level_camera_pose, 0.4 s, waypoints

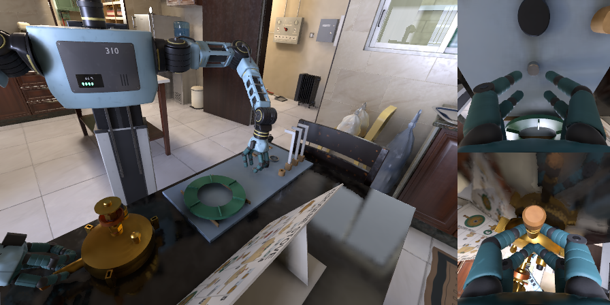R -350 484 282, 69 63 36, -66 34 67, 14, tips 18 -16 130, 19 15 130, -19 5 130, -19 -5 130. L 132 494 733, -10 99 -9, 69 0 -72, 35, tips 19 26 131, 19 -25 131, -19 -25 131, -19 25 131. Base. Camera 1302, 3 51 86, 100 -5 0
R412621321569563536434534567014t500500500i500500500m500500500r500500500 L533623433490599491569500428035t500500500i500500500m500500500r500500500 B500500500

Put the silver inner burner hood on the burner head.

R413621321569563536434534567000t501512496i499478489m500479488r500522488 L533628433489599491569501427035i500501500
